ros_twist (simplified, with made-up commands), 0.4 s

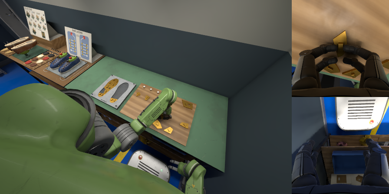R 189 -188 686, 0 0 -100, 0 100 0, 126, tips 18 -74 147, 18 74 147, -18 74 147, -18 -74 147. L 427 65 839, -5 -1 -100, 36 -93 0, 12, tips 18 13 131, 18 -15 131, -18 -14 131, -18 14 131. Base. Head 27 54. Camera 96 33 1532, 52 26 -81, 46 -89 0

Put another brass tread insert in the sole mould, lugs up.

right_twist: {linear: {x: 0.000, y: 0.000, z: 0.000}, angular: {x: 0.00, y: 0.00, z: 0.00}}
right_gripper: {position: 0.126}
right_thumb: {thumb_x: 0.000, thumb_y: 0.000, thumb_z: 0.000}
right_index: {index_x: 0.000, index_y: 0.000, index_z: 0.000}
right_middle: {middle_x: 0.000, middle_y: 0.000, middle_z: 0.000}
right_ring: {ring_x: 0.000, ring_y: 0.000, ring_z: 0.000}
left_twist: {linear: {x: 0.000, y: -0.001, z: -0.011}, angular: {x: 0.00, y: 0.00, z: 0.00}}
left_gripper: {position: 0.012}
left_thumb: {thumb_x: 0.000, thumb_y: 0.008, thumb_z: 0.000}
left_index: {index_x: 0.000, index_y: -0.001, index_z: 0.000}
left_middle: {middle_x: 0.000, middle_y: 0.014, middle_z: 0.000}
left_ring: {ring_x: 0.000, ring_y: -0.014, ring_z: 0.000}
cmd_vel: {linear: {x: 0.000, y: 0.000}, angular: {z: 0.000}}
head: {pan: 0.00, tilt: 0.00}
